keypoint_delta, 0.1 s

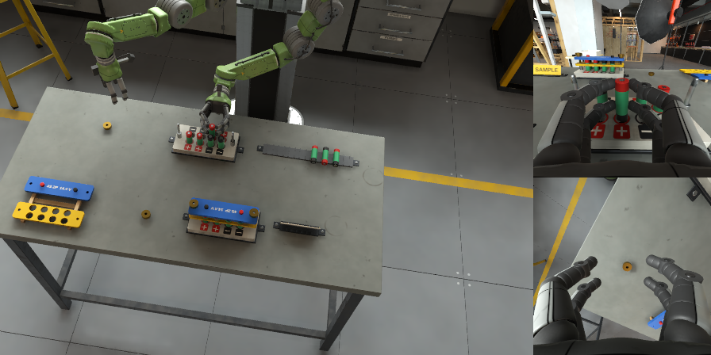R -435 1392 1215, 0 100 0, 50 0 -87, 68, tips 18 -42 146, 18 42 147, -18 42 147, -18 -42 147. L -96 1470 1128, -14 0 -99, -99 0 14, 15, tips 18 15 146, 18 -16 146, -18 -15 146, -18 16 146. Base. Camera 1548, 5 84 53, 100 -6 0

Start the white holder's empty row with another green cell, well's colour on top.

R500500500502500496498500504t500500499i500500500m500500500r500500500 L500506500514498497485497501t500488495i500518493m500517493r500482493 B500500500
